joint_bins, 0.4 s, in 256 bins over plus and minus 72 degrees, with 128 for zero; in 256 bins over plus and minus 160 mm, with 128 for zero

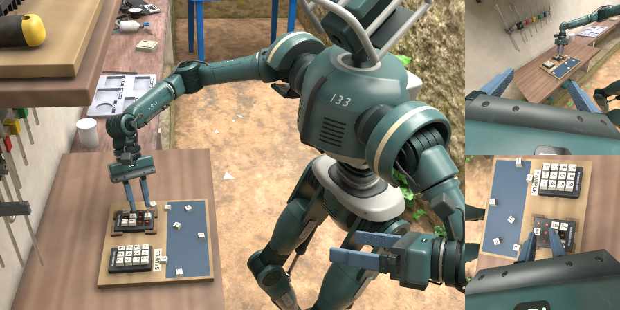R joints 69 41 -73 79 -81 71 -56, 542 -153 76, 2 51 -86, 100 -5 0, 26. L joints -5 59 52 109 125 -89 116, 355 388 357, 52 -80 -30, -82 -37 -44, 110. Torso joints 420. Base. Camera 766 733 900, -39 -70 -60, -88 47 3

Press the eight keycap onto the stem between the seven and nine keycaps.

133 119 124 121 132 161 65 61 128 128 128 128 128 128 128 255 128 128 128 128
